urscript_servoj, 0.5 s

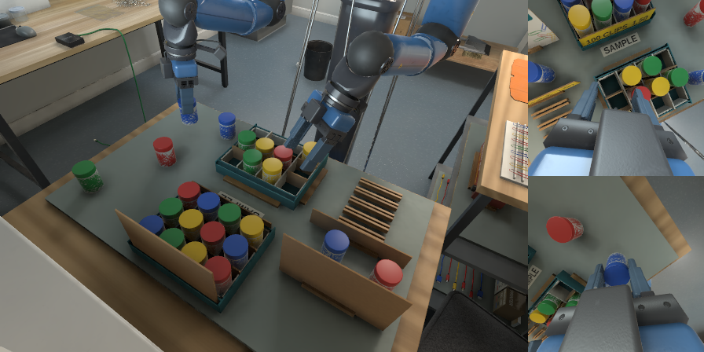R joints 4 0 110 -3 -106 29, 443 -255 112, 7 -6 -100, -56 -83 1, 44. L joints -14 -8 116 10 -80 -19, 459 79 124, 40 -28 -87, -56 -83 0, 62. Torso joints 759. Base. Camera 899 249 546, -59 -34 -73, -53 85 4
servoj([0.0749, 0.0009, 1.9187, -0.0555, -1.8425, 0.5041]) # right
rq_move(137) # right
servoj([-0.2502, -0.1425, 2.0169, 0.1755, -1.3919, -0.3351]) # left
rq_move(86) # left
set_torso([0.759])
set_base([0.000, 0.000, 0.0000])

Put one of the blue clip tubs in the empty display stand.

servoj([-0.2871, 0.1512, 1.8435, -0.0794, -1.9496, 1.0017]) # right
rq_move(147) # right
servoj([-0.0332, 0.2096, 1.6633, 0.0250, -1.6288, -0.0811]) # left
set_base([0.000, 0.000, -0.0002])
